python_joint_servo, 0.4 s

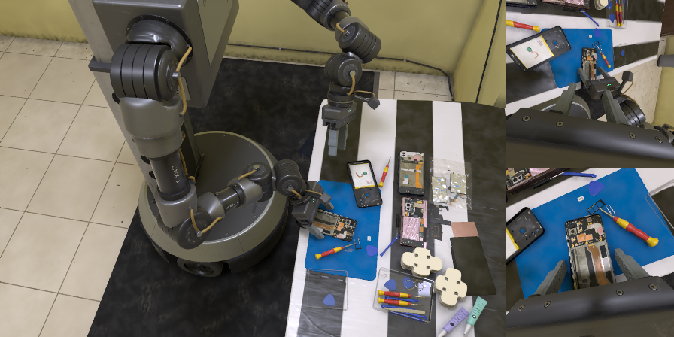R joints 3 21 -56 95 35 -62 -146, 422 -186 17, 53 -9 -85, -17 -99 0, 89. L joints 45 12 -63 98 -71 -33 -53, 431 -59 201, 6 -56 -83, -36 -79 50, 49. Torso joints 577. Camera 418 -799 1203, -17 53 -83, 98 20 -7
right.servo_j([0.046, 0.368, -0.970, 1.666, 0.616, -1.082, -2.540])
right.gripper.move(0.089)
left.servo_j([0.784, 0.218, -1.092, 1.718, -1.239, -0.570, -0.919])
left.gripper.move(0.049)
torso.move(0.577)

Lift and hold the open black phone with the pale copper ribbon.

right.servo_j([0.047, 0.373, -0.970, 1.679, 0.616, -1.093, -2.542])
left.servo_j([0.784, 0.218, -1.092, 1.719, -1.240, -0.570, -0.917])
